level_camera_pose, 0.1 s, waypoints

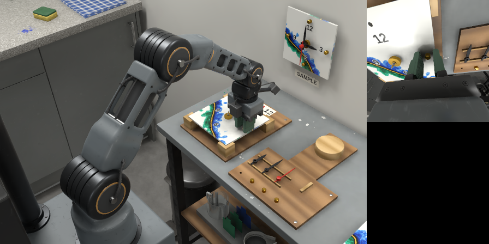R 132 833 998, 1 100 0, 61 0 -80, 24. Camera 1747, -4 63 78, 100 6 0
R533708499501600500561500420024

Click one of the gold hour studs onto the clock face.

R533706499500600500560500420023
